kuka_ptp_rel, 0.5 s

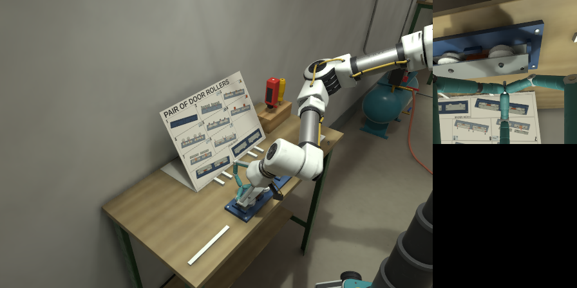R joints 64 15 -101 97 35 -99 68, 588 -33 45, 43 -36 -83, 87 42 27, 4, tips 0 -8 167, 7 4 167, -8 4 168. Torso joints 482. Base. Camera 490 732 801, 18 -78 -60, -98 -21 -1

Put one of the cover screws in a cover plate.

PTP_REL {A1 -0.27, A2 -1.51, A3 -0.82, A4 -2.29, A5 -0.61, A6 1.18, A7 -1.68}
GRIP(0.0)
